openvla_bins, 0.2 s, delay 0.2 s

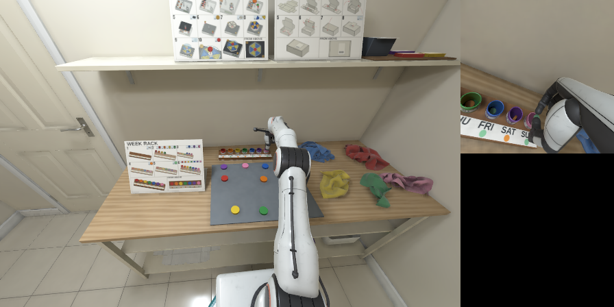R 265 -43 1115, 0 78 62, 23 -61 76, 1, tips 24 49 155, 26 80 157, 9 63 92, -15 60 82, -31 59 74. Base. Camera 736, 0 -78 -63

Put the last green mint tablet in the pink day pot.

128 128 128 128 128 128 0 128 128 128 128 128 128 128 128 128 128 128 128 128 128 128 128 128 128
